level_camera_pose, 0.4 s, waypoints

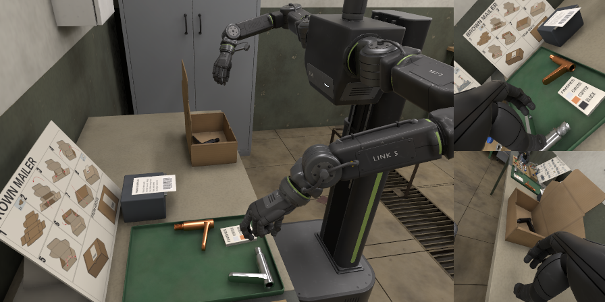R 1 437 1342, 0 100 -1, -34 -1 -94, 32, tips 12 17 104, 18 62 105, 4 61 105, -11 62 102, -24 63 92. L 85 501 508, 0 100 1, 99 0 11, 38, tips 12 -14 105, 20 -65 106, 5 -64 105, -8 -34 55, -18 -32 50. Base. Camera 1398, 1 51 86, 100 -2 0
R500609586500600499466499406032t500500500i500500500m500500500r500500500l500500500 L521625377500600501599500511038t500500500i500500500m500500500r500500500l500500500 B500500500

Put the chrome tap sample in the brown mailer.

R500609586500600500467500406031t500501500i498500500 L523626371500600500598500517038i500500499
